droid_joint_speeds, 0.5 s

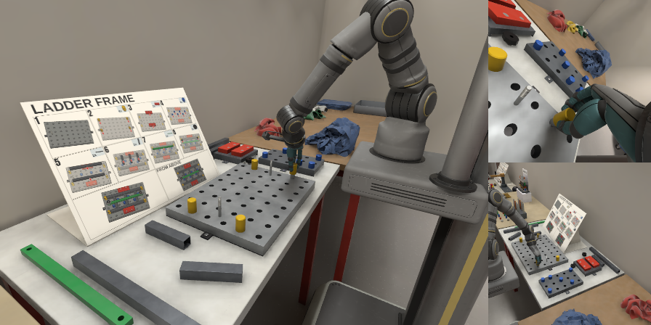R joints -65 37 -33 122 -16 49 136, 352 76 45, 0 -2 -100, 0 -100 2, 16, tips 13 24 104, 20 52 105, 5 53 106. Torso joints 593. Base. Camera 89 883 388, 46 -81 -37, -86 -50 3

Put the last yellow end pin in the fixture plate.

[0.01, 0.03, 0.01, -0.01, 0.01, -0.02, 0.00, 0.98, -0.002, 0.000, -0.001, 0.000, 0.000, 0.000, 0.000, 0.000, 0.000, 0.000, 0.000, 0.000, 0.000]
